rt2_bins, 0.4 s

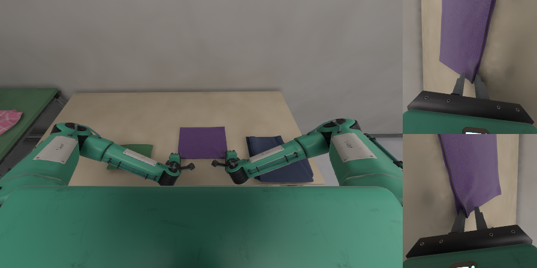R 440 -143 830, 71 5 -70, 70 1 71, 23. L 425 125 829, 71 -6 -70, -70 -1 -72, 23. Base. Head 0 57. Camera 125 0 1547, 54 0 -84, 0 -100 0

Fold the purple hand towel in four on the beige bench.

0 103 128 135 128 127 128 188 103 128 137 128 128 128 194 128 128 128 128 128
